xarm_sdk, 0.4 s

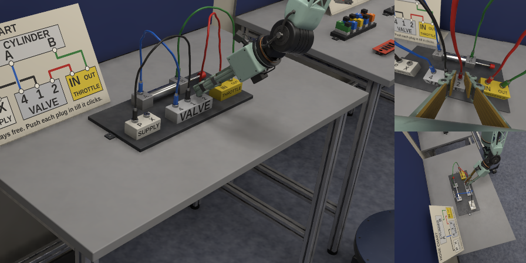R 682 -548 87, 10 -72 -69, -99 -13 -2, 28. Camera 1991 544 977, -65 -55 -52, -68 73 8
arm.set_servo_cartesian([681.8, -548.0, 86.9, -178.6, -46.4, -83.8])
arm.set_gripper_position(135)

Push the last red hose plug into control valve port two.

arm.set_servo_cartesian([678.7, -528.2, 104.4, -178.5, -46.5, -83.8])
